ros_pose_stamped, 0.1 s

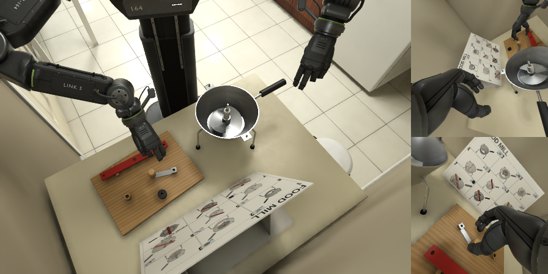R 476 -60 119, 1 0 -100, 89 46 1, 39, tips 12 13 105, 20 65 106, 5 65 105, -8 34 56, -18 33 50. L 416 348 305, 0 0 -100, -85 53 0, 36, tips 12 -15 105, 20 -64 105, 5 -64 106, -8 -34 56, -18 -33 50. Base. Camera 849 50 857, -47 5 -88, 13 99 -1
right_pose: {position: {x: 0.4762, y: -0.0601, z: 0.1187}, orientation: {x: 0.518, y: 0.855, z: 0.002, w: 0.005}}
right_gripper: {position: 0.0387}
right_thumb: {thumb_x: 0.0124, thumb_y: 0.0135, thumb_z: 0.1048}
right_index: {index_x: 0.0202, index_y: 0.0648, index_z: 0.1057}
right_middle: {middle_x: 0.0054, middle_y: 0.0648, middle_z: 0.1051}
right_ring: {ring_x: -0.0083, ring_y: 0.0341, ring_z: 0.0559}
right_little: {little_x: -0.0179, little_y: 0.0327, little_z: 0.0499}
left_pose: {position: {x: 0.4163, y: 0.3475, z: 0.3052}, orientation: {x: 0.483, y: -0.876, z: -0.001, w: 0.001}}
left_gripper: {position: 0.0361}
left_thumb: {thumb_x: 0.0123, thumb_y: -0.0153, thumb_z: 0.1047}
left_index: {index_x: 0.0199, index_y: -0.0639, index_z: 0.1051}
left_middle: {middle_x: 0.0048, middle_y: -0.0639, middle_z: 0.1056}
left_ring: {ring_x: -0.0081, ring_y: -0.0337, ring_z: 0.0558}
left_little: {little_x: -0.0177, little_y: -0.0325, little_z: 0.0499}
base: {forward: 0.0000, left: 0.0000, turn_left: 0.000}

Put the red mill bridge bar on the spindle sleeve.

right_pose: {position: {x: 0.4659, y: -0.1213, z: 0.0903}, orientation: {x: 0.541, y: 0.841, z: -0.001, w: 0.001}}
right_thumb: {thumb_x: 0.0125, thumb_y: 0.0136, thumb_z: 0.1049}
right_middle: {middle_x: 0.0054, middle_y: 0.0650, middle_z: 0.1050}
right_little: {little_x: -0.0177, little_y: 0.0328, little_z: 0.0500}
left_pose: {position: {x: 0.4162, y: 0.3477, z: 0.3050}, orientation: {x: 0.483, y: -0.876, z: -0.002, w: 0.000}}
left_gripper: {position: 0.0365}
left_thumb: {thumb_x: 0.0124, thumb_y: -0.0153, thumb_z: 0.1047}
left_ring: {ring_x: -0.0081, ring_y: -0.0337, ring_z: 0.0559}
left_little: {little_x: -0.0175, little_y: -0.0325, little_z: 0.0500}
base: {forward: 0.0001, left: 0.0000, turn_left: 0.000}
